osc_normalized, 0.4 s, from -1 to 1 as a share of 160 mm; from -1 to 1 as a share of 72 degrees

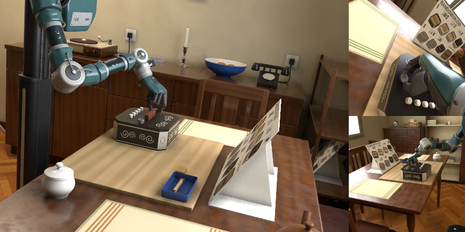R 461 79 874, 0 0 -100, 100 -4 0, 14, tips 8 31 123, 25 61 125, 7 58 125, -10 43 56, -22 42 51. Base. Camera 1115 -1373 1321, -35 89 -28, 91 40 13

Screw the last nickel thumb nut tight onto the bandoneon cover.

[-0.007, -0.005, -0.001, 0.001, -0.002, -0.200, 1.00, -0.024, 0.008, -0.001, 0.000, 0.000, 0.000, 0.000, 0.000, 0.000, 0.000, 0.000, 0.000, 0.000, 0.000, 0.000, 0.000, -0.001, -0.001]
